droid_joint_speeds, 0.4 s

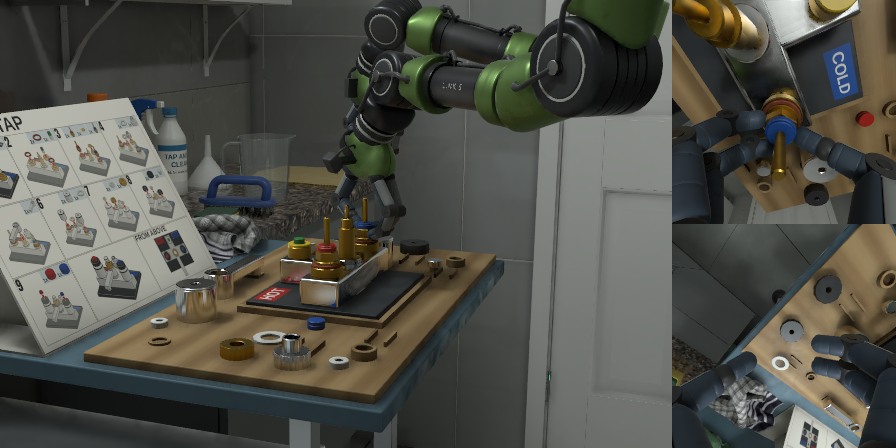R joints 6 6 99 -23 -72 -145, 550 -313 161, 0 0 -100, -76 65 0, 47, tips 0 -33 130, 12 32 130, -12 32 131. L joints -39 7 84 -9 -52 -166, 476 -86 81, 0 0 -100, 88 -47 0, 14, tips 0 16 129, 12 -24 133, -12 -6 126. Torso joints 821. Base. Camera 52 1174 379, 34 -92 -21, -94 -35 0

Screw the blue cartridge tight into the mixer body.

[-0.09, 0.30, -0.70, 0.24, 0.31, -0.20, 0.62, 0.000, 0.000, 0.000, 0.000, 0.000, 0.000, 0.000, 0.000, 0.000, 0.00, -0.01, 0.11, 0.01, -0.11, -0.04, 0.81, 0.000, 0.013, 0.003, 0.000, -0.015, 0.001, 0.000, -0.019, 0.000, 0.000, 0.000, 0.000, 0.000]
